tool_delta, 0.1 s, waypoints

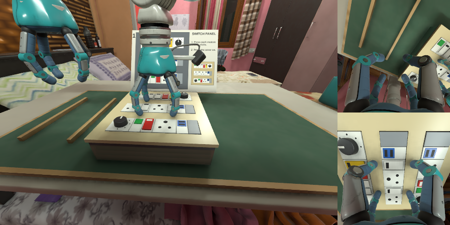R -26 132 272, 0 100 -1, -74 -1 -67, 91, tips 0 -52 123, 52 0 123, 0 52 123, -52 0 123. L -214 59 266, -2 100 -1, 34 2 94, 55, tips 0 34 123, 34 0 123, 0 -34 123, -34 0 123. Camera 210, 0 50 87, 100 0 0

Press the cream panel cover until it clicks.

R500500506500500500499t500500500i500500500m500500500r500500500 L499500500500500502501t500500500i501500500m500500500r499500501
